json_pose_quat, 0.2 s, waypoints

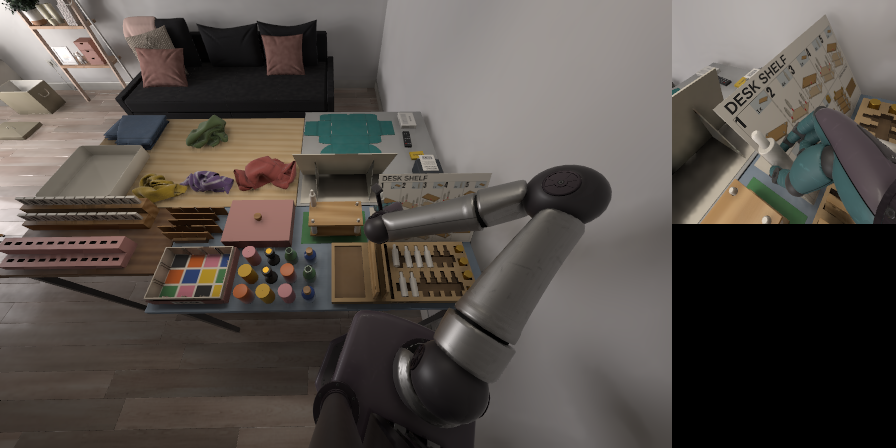R 522 215 215, 52 49 -70, 64 -77 -7, 10, tips 15 29 124, 15 63 126, 7 45 63, -10 41 57, -22 41 51. Camera 6 181 868, 49 20 -84, 38 -92 0
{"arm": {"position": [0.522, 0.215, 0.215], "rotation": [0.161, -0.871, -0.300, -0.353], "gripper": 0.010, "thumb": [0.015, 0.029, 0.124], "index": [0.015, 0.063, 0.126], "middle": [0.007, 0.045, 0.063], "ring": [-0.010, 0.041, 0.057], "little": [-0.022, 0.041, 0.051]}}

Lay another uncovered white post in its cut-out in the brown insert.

{"arm": {"position": [0.497, 0.154, 0.192], "rotation": [0.136, -0.915, -0.286, -0.249], "gripper": 0.000, "thumb": [0.016, 0.044, 0.120], "index": [0.017, 0.049, 0.121], "ring": [-0.010, 0.043, 0.056], "little": [-0.022, 0.042, 0.050]}}
